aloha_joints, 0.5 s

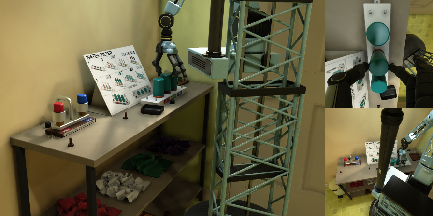R joints -5 34 31 130 -41 27 -156, 468 251 992, -2 -2 -100, -71 -71 2, 50, tips 0 -38 175, 30 99 175, 0 35 177, -30 99 175. Torso joints 638. Camera -1373 762 1400, 92 -25 -30, -25 -97 3
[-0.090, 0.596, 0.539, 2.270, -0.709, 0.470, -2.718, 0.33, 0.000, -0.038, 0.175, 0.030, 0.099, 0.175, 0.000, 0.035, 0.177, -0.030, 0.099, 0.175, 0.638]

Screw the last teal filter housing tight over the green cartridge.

[-0.112, 0.615, 0.518, 2.262, -0.731, 0.465, -2.703, 0.23, 0.000, -0.009, 0.166, 0.030, 0.099, 0.175, 0.000, -0.007, 0.160, -0.030, 0.099, 0.175, 0.638]
